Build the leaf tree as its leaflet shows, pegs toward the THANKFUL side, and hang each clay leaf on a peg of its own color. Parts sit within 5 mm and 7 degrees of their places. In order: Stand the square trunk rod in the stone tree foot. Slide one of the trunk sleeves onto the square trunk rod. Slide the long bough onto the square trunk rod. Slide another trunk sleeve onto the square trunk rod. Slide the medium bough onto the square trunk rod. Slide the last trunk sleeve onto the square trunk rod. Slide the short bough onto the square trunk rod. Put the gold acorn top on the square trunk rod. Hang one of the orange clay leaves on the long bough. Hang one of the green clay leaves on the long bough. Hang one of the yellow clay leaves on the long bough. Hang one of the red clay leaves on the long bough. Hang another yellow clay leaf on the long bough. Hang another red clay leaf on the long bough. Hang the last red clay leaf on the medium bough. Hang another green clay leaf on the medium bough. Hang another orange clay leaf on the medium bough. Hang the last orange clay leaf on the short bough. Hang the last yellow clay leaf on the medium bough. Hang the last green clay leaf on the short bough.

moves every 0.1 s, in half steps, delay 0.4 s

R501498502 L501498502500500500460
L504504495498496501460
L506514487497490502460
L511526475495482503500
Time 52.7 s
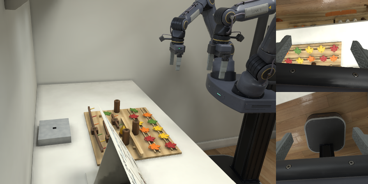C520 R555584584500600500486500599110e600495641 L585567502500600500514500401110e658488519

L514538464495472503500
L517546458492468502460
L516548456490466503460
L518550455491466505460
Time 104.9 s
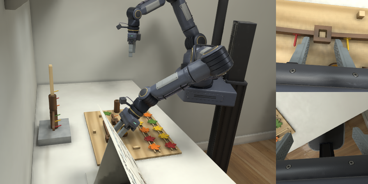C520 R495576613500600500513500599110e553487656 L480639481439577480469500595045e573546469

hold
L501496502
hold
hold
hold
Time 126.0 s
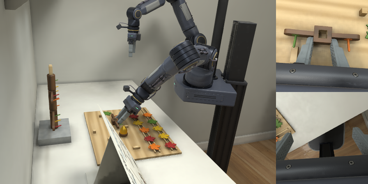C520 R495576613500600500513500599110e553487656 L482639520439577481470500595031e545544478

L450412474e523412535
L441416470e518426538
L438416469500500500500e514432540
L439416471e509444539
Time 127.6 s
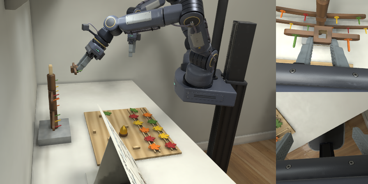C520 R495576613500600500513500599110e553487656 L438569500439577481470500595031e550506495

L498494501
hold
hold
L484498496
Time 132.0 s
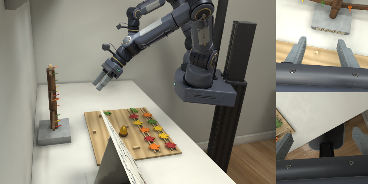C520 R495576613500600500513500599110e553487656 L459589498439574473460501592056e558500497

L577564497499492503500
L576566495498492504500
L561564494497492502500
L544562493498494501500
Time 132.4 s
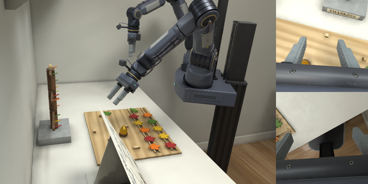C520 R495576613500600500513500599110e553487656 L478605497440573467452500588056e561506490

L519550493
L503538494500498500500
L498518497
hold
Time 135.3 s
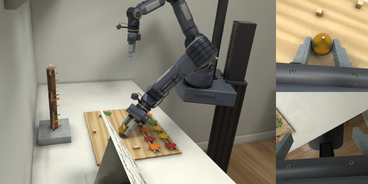C520 R495576613500600500513500599110e553487656 L490637491441571462446500584038e559539473

L434424506
L431424505
L431426505
L432426507e484468532
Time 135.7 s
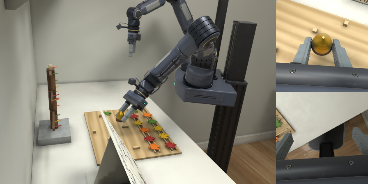C520 R495576613500600500513500599110e553487656 L486622491441571462446500584038e560522480

L430424511e482476529
L431426512e480482525
L431428512
L430426515
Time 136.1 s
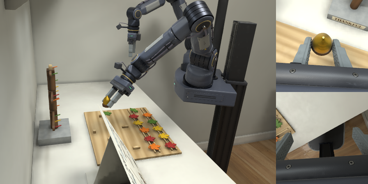C520 R495576613500600500513500599110e553487656 L468604492441571462446500584038e556510489

L431426517
L431428517500500500500
L430428515
L432428514
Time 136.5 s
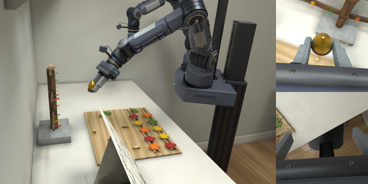C520 R495576613500600500513500599110e553487656 L455590494441571462446500584038e551505495

L434430510
L440436505
L456452496
L473470490
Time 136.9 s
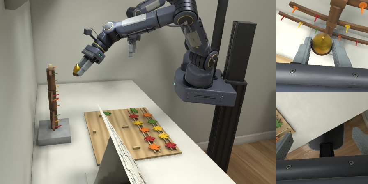C520 R495576613500600500513500599110e553487656 L437573498441571462446500584038e544506499

L489482493
hold
hold
L503498501
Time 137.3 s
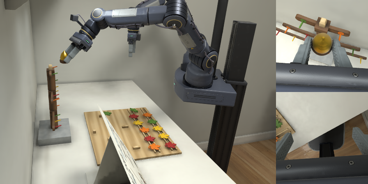C520 R495576613500600500513500599110e553487656 L425561498441571462446500584038e536510502

L499498498
L486498492
L472498484
L461498476
L460500475
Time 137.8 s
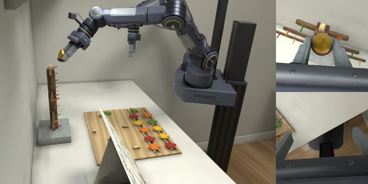C520 R495576613500600500513500599110e553487656 L424560497441571462446500584038e535510503

L471506482
L485512490
L496508498
hold
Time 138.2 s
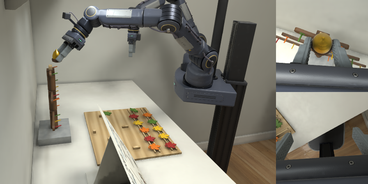C520 R495576613500600500513500599110e553487656 L418560494441571462446500584038e530515504

hold
L503498501
L501502502
L502506503
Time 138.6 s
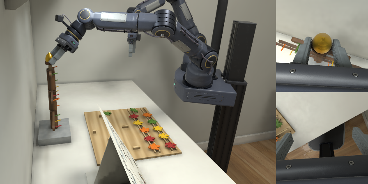C520 R495576613500600500513500599110e553487656 L413562491441571462446500584038e526519505

L504508502
L503498501
hold
hold
hold
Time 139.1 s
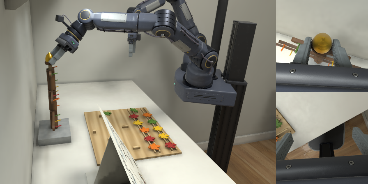C520 R495576613500600500513500599110e553487656 L413562491440570462446500584038e526519505

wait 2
L504496502499494498500
L504496502499490498500
L502496503500484500500
L504496502500478500500
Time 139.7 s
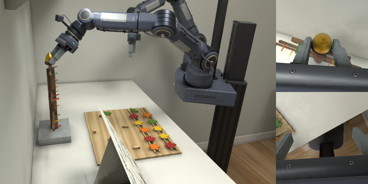C520 R495576613500600500513500599110e553487656 L413562491441571462446500584038e526519505

L505496501498476501500
L504496502498478501500
L504498502500482500500
L504498502500488500500
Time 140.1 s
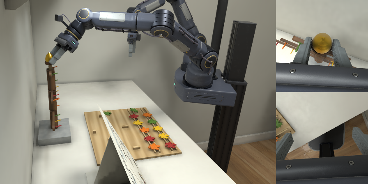C520 R495576613500600500513500599110e553487656 L413562491444571458440501580038e524520507

hold
hold
L503498501
L503502501
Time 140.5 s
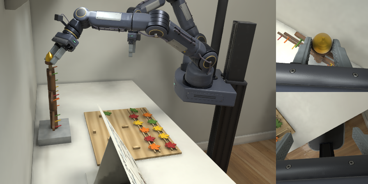C520 R495576613500600500513500599110e553487656 L413562491452571449428501569038e520521512

L504504502
L504506502
L503510501
L502498503
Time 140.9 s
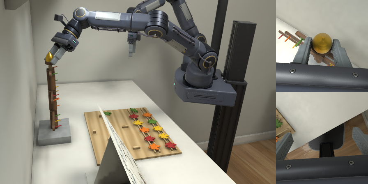C520 R495576613500600500513500599110e553487656 L413562490453571448427501568038e520521513

hold
L501498502
hold
hold
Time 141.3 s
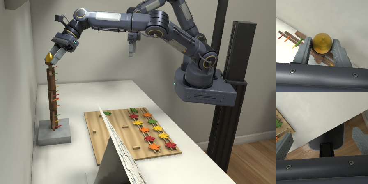C520 R495576613500600500513500599110e553487656 L413563490452570448427501568038e520521512

hold
L504496502500506500500
L503494501500514500500
L500496500500522500500
L501498502500530500500
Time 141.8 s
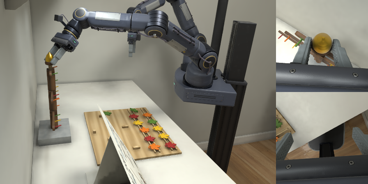C520 R495576613500600500513500599110e553487656 L413562491453571448427501568038e519521513

L502496503500534500500
L501496502500534500500
L499498503500536500500
L500498504501536502500
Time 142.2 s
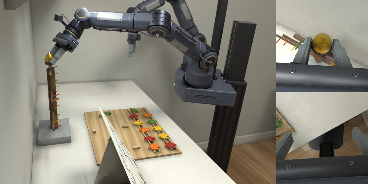C520 R495576613500600500513500599110e553487656 L413562491447571454436501577038e522520510

L502496503501536502500
L502496503500536500500
L502498503500536500500
L504498502500536500500
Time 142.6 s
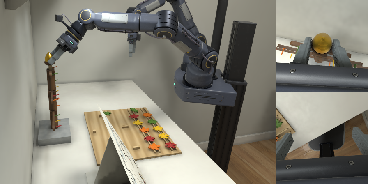C520 R495576613500600500513500599110e553487656 L413562491437571470458501591038e528520503

L504498502500536500500
L504498502501534502500
L505498504501534502500
L505498504500530500500
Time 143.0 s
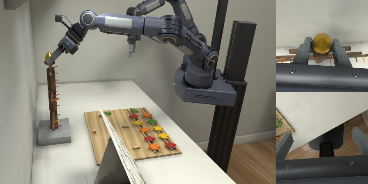C520 R495576613500600500513500599110e553487656 L413562491431571488484501599038e532523496

L505498504500522500500
L503498505500516500500
hold
hold
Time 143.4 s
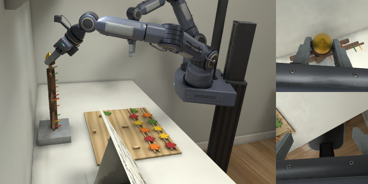C520 R495576613500600500513500599110e553487656 L413562491430571507510500599038e532530492

hold
hold
L503500501
L503504501
